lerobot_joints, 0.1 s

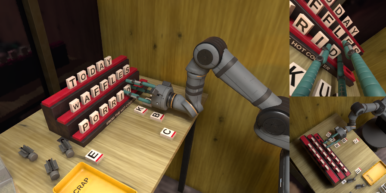R joints 4 2 51 129 29 -110 125, 792 -41 76, 100 1 1, -1 1 100, 43. Torso joints 577. Base. Camera 323 637 571, 41 -72 -55, -87 -50 0
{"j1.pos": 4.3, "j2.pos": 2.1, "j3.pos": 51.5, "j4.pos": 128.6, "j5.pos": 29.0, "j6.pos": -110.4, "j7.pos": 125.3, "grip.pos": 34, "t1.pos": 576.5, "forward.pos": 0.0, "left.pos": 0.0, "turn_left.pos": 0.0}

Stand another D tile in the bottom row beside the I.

{"j1.pos": 4.3, "j2.pos": 2.1, "j3.pos": 51.3, "j4.pos": 128.7, "j5.pos": 28.9, "j6.pos": -110.3, "j7.pos": 125.3, "grip.pos": 32, "t1.pos": 576.4, "forward.pos": -0.1, "left.pos": 0.0, "turn_left.pos": 0.0}
